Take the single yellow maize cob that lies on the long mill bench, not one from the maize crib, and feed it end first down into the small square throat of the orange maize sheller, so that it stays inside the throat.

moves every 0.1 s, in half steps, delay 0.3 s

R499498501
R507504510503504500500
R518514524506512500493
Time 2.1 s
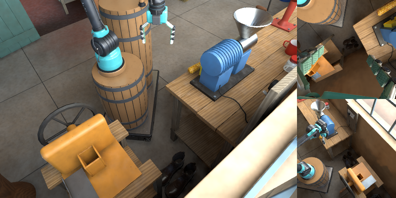C551 R504633443500600500599500489116

R530526538510520499500
R540536548513528496487
R548544554514532494500
R552548558516532496483
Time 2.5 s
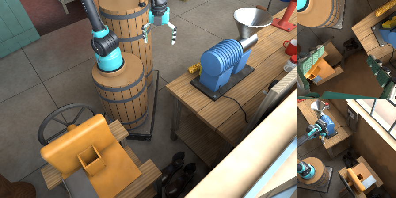C551 R507635446500600503598500483116

R555552561517532494500
R558554561516532493493
R559558559514532492500
R561560558514532489492
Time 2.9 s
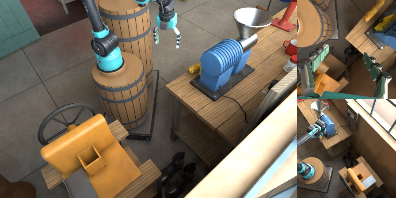C551 R518646458505599513591500460095

R561562555514530489500
R561564552511528489491
R564566550510526490500
R564566547510524490500
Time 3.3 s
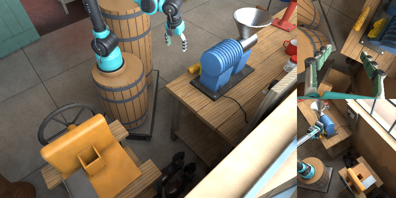C551 R532660471515597520579500439082

R562566540508520492500
R558564533506518492500
R549556524504514493500
R537546517504508496500
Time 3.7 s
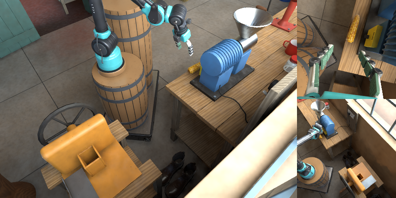C551 R546675481526594523566500425075

R524528510503504497500
R510510504
hold
hold
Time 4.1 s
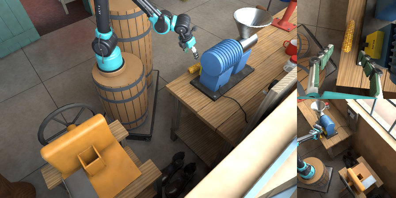C551 R555686485531592523559500419075

hold
hold
hold
R497494500
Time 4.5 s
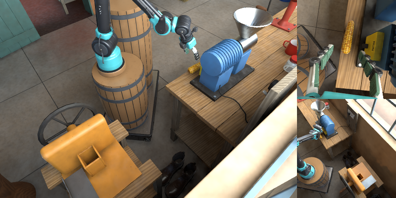C551 R557688486532592523558500419075

hold
hold
R499502501500500500489
R496524499
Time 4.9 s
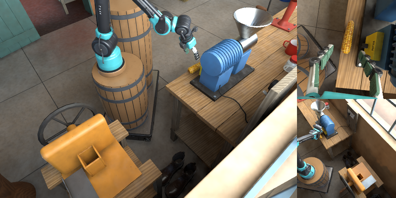C551 R557688486532592523558500419075

R494548494
R497566494
R501576499
R504572501
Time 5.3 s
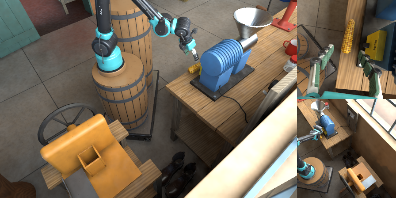C551 R556692485532592523558500419069

R507562504
R508548506
R507536507
R507526507
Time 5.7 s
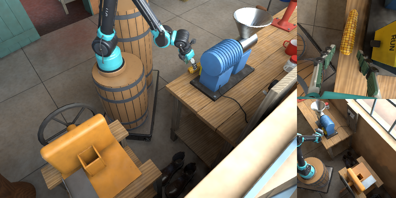C551 R557706485532592523558500419064

R506520506
R501510504
hold
hold
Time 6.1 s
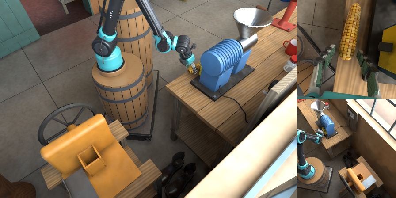C551 R559717486532592523558500419064

R500496500500500500460
R500498500500500500460
R499498501499500499460
hold
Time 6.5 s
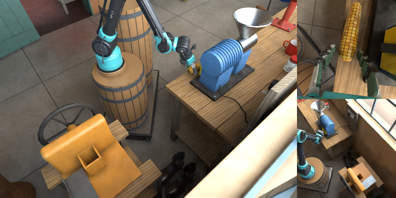C551 R559717486532592523558500419064

R497496500500500500460
R499498501500500500460
R499498501500500500490
R499498501500500500490
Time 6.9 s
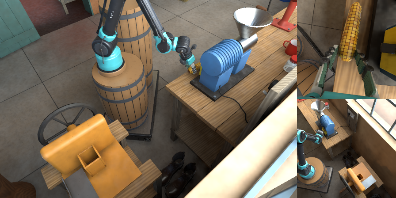C551 R559717486532592523558500419045

R499498501500500500490
hold
hold
hold
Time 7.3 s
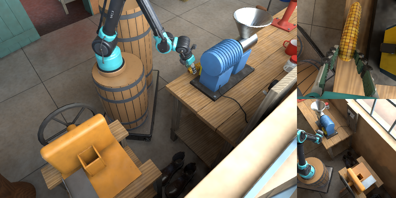C551 R559717486532592523558500419044

hold
R496478499
R490454496499500501500
R479434490497502503500
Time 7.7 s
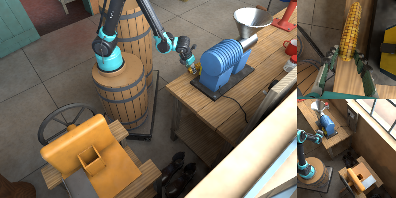C551 R559717486532592523558500419044

R467420482497504503500
R455416469496504504500
R445418462496506507500
R439424456494508508500
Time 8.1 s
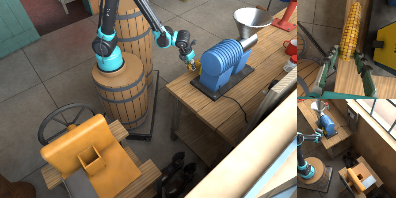C551 R556707485530593521558500418044

R435430449493510510500
R431434445492510511500
R431438442492510511500
R431444439492512511500
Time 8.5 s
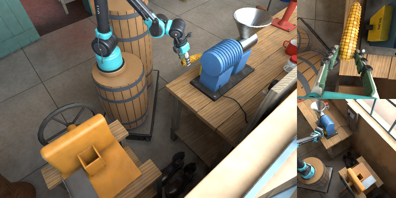C551 R544689476525595516554500416044

R431446436492512511500
R429448435493514513500
R431450433493514513500
R431452431493514513500
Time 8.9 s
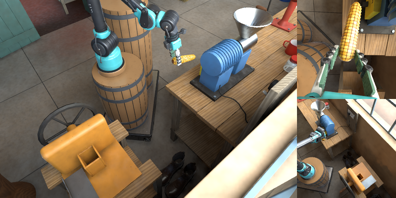C551 R528676463518598509546500411044

R432452429493516513500
R434454428494516514500
R434456425494516514500
R434458422494516514500
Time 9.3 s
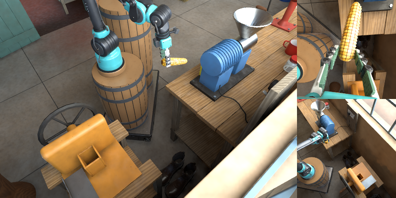C551 R512665448509599504536500407044

R434462422494516514500
R434464422496516513500
R435464421496516513500
R434468419494514514500
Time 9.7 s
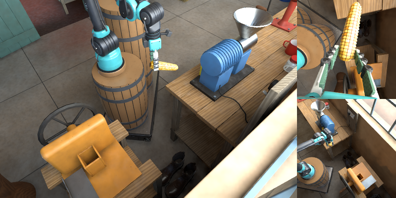C551 R497656431500600501525501403044

R434470417496514516500
R434474417497514514500
R434476417497514514500
R432480415496514516500
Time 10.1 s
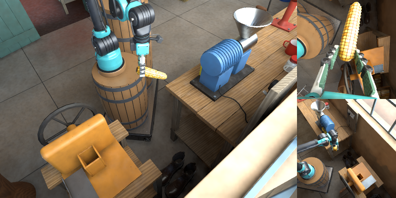C551 R482649414490600499513501401044

R432484415497512517500
R435488418499510518500
R438492421499508518500
R446496432499506516500
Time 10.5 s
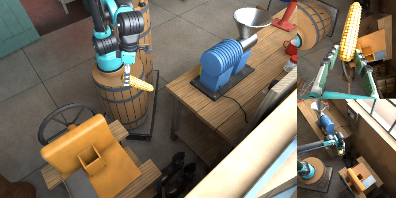C551 R467645396480598500503501400044

R458496446499504513500
R477496469497502508500
R493498490
hold
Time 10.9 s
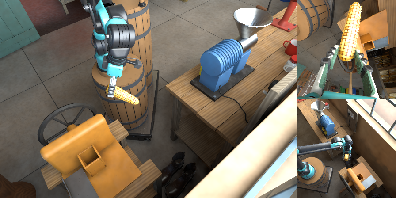C551 R454643381468595502496501400044

R500498500500500500500
R497498497
R483498477500502506500
R466498458500504514500
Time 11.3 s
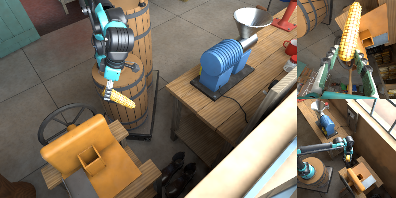C551 R452643378465594501496500400044

R453502439501504521500
R446504426501502527500
R448506425500500531500
R452508429500500534500
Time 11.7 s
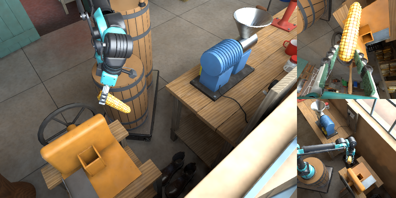C551 R447644371459591503494500400044

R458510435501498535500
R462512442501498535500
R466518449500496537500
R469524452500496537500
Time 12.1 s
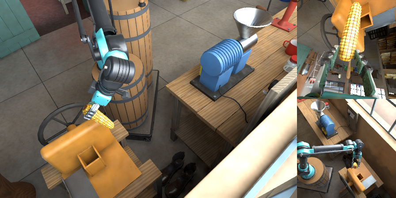C551 R435646355439579504493500400044

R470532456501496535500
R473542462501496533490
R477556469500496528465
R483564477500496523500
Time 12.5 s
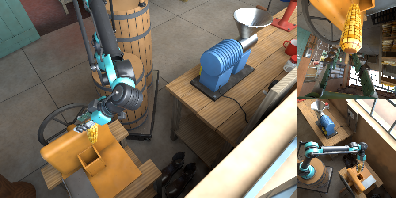C551 R428651343420559504495500400035

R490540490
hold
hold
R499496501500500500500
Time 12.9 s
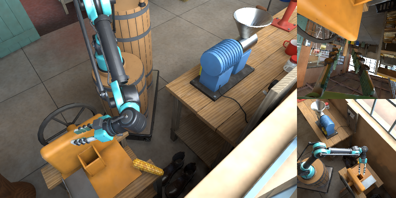C551 R423664337410543502498500400030

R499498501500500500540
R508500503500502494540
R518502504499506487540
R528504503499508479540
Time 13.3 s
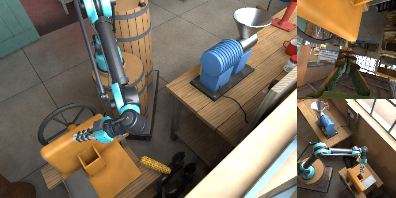C551 R423664337409542502498501400000

R537508503497510472540
R542512503497510469540
R544514504496512467540
R547516504493512467537
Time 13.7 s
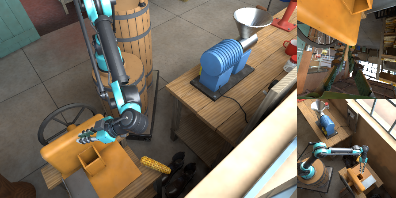C551 R428665337415553505494500400018

R548518506490512467500
R548518506487512467500
R548520506486512466500
R549522504486510466500
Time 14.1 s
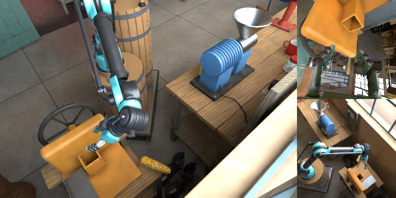C551 R438670337431572509485498401074

R549524504484510467500
R548526506484510467500
R548526506486508466500
R549528504486508466500
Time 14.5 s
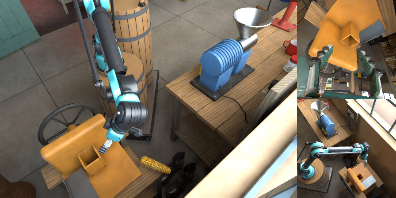C551 R448674338448585507476493403075

R551530506484508467500
R551534506484508467500
R552536507484508467500
R554540506484508467500
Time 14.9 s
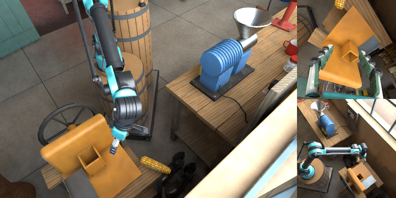C551 R461682338473596498466489407075

R557544506483508469500
R557548506483508469500
R557550506484506470500
R549548504487504476500
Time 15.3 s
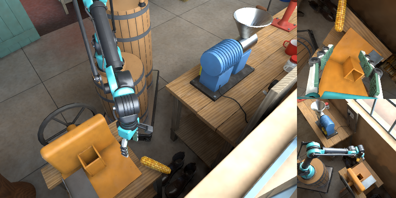C551 R473691339495599488457487411075

R538540504492504483500
R523524503496502490500
R508508503
hold
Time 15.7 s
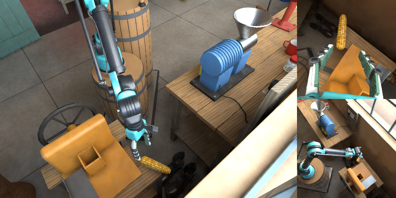C551 R485702340513596477451486414075

hold
R496522504500494497495
R492550506501488496500
R489566506501488499500
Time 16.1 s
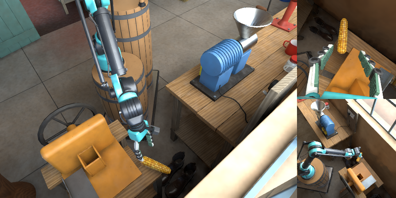C551 R487704340515596476450486415075

R489574506501488501500
R492572503501490501500
R494562500
R497550500500498500500
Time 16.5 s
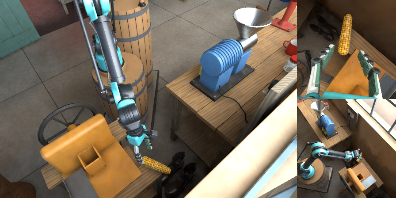C551 R485717341519596477456488411070

R497538500
R499528499
R499522499
hold
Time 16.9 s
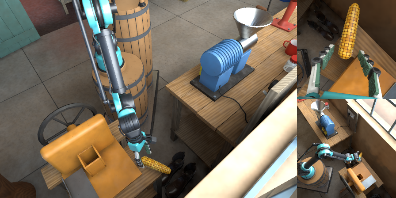C551 R484730341519596478460488409070

R499500501
R499498501500500500460
R499498501500500500460
R499496501500500500460
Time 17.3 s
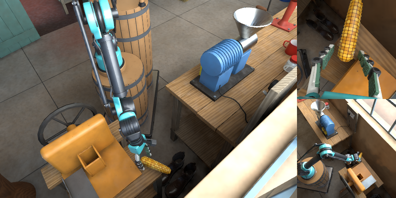C551 R484735340519596478460488409070

hold
hold
R500496503500500500460
R500496503500500500460
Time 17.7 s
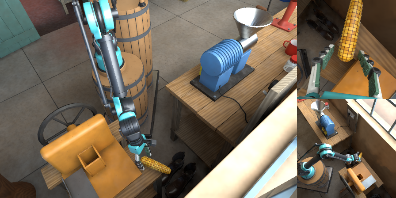C551 R484735340519596479460488409070

R500498500500500500460
R500498500500500500490
R499498501500500500490
R499498501500500500490
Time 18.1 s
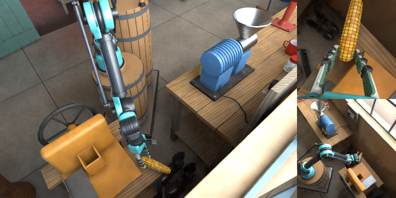C551 R484735340519596479460488409044

hold
hold
hold
hold
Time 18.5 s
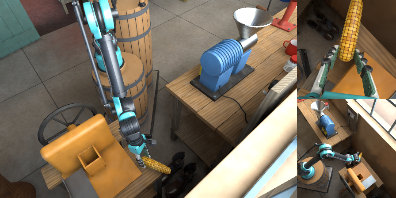C551 R484735340519596479460488409044

R499478501
R499456501500500503500
R497434500501498504500
R494418500503498506500
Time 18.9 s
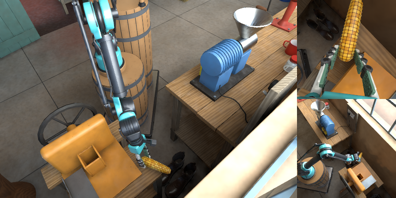C551 R484734340519596479460488409044

R490406501504498510500
R489400500504496516500
R484398496506494520500
R482398496508494523500
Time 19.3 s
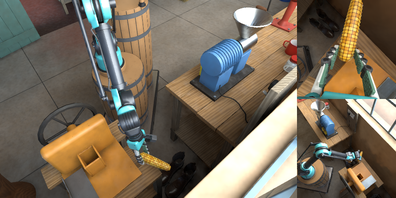C551 R483722340516597481461488409044

R476400496508494525500
R470402496510492530500
R469410494511492531500
R466418494511492531500
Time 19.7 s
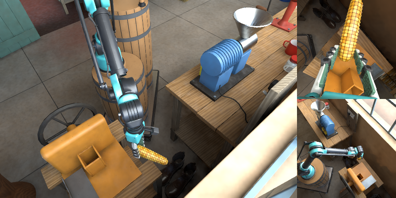C551 R479697339500599488468489406044

R463428494511492531500
R458436494510492533500
R455448494508492534500
R452456494508490534500
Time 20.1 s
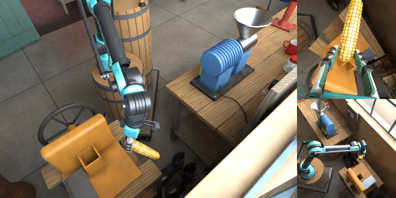C551 R472678338477597497476491403044

R448466493508490534500
R445474493510492533500
R442482496510492535500
R441488497510492535500
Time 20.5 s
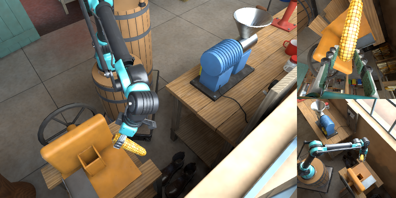C551 R462667337454589501485494401044

R442494499507492535500
R442496499506492534500
R443498500504494533500
R446500500501496533500
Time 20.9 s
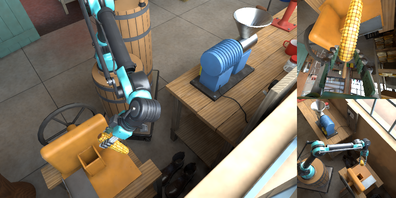C551 R449664336433574504492498400044

R455500500500496528500
R465500501500496523500
R479498504501498513500
hold
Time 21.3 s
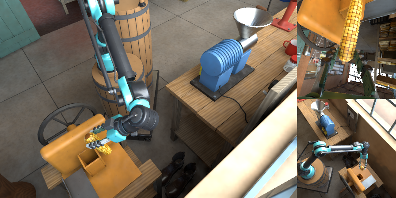C551 R437664335417555503496500400044

R499498501
hold
R496498501499500501500
R483494503499498510500
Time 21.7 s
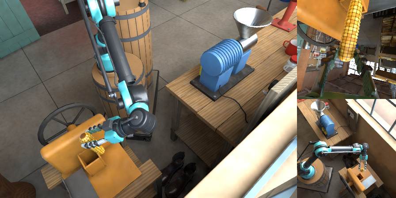C551 R434664336413549502498500400044

R472492503500498520500
R466494503500500525500
R465500504500500525500
R469522503500500520500
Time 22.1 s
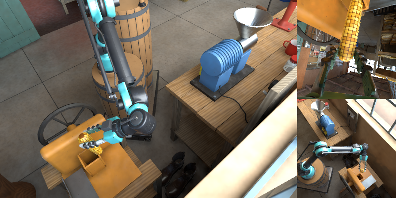C551 R432664336411546501498500400044

R479542501500500514500
R490552501500500508500
R497554503
R499552501
